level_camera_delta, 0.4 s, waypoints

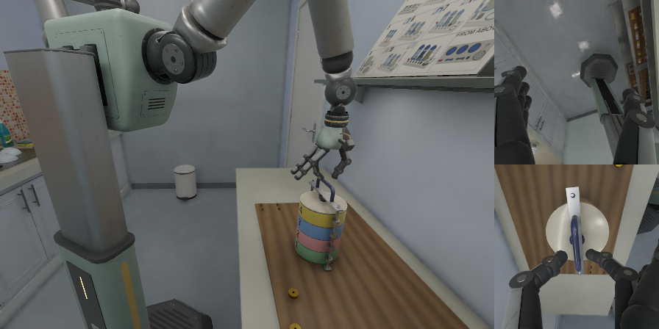R 243 252 607, 2 100 4, -99 3 -15, 25, tips 0 -22 144, 23 102 129, 0 20 146, -23 98 133. L -526 -4 1191, 0 100 0, 90 0 -44, 126, tips 0 76 145, 23 -74 147, 0 -74 147, -23 -74 147. Base. Camera 1367, 1 35 94, 100 -2 0

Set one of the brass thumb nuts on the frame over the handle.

R491486474500500500513t500493500i500500500m500507500r500505495 L500500500 B500500500
